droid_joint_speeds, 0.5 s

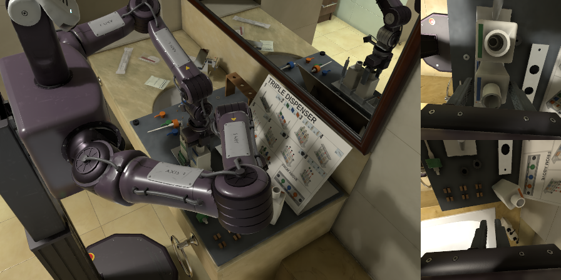R joints 117 54 -123 124 -78 -10 -113, 440 -273 229, 24 -19 -95, 97 2 24, 14. L joints 99 10 -116 99 -64 4 88, 416 2 139, 1 0 -100, 100 0 1, 68. Torso joints 786. Base. Camera 31 -716 1080, 35 58 -73, 87 -50 1

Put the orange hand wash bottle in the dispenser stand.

[-0.17, -0.18, -0.01, -0.65, 0.23, 0.41, -1.05, 0.51, 0.27, 0.19, 0.08, 0.18, -0.14, 0.17, -0.03, 0.45, 0.001, 0.000, 0.000, 0.000]
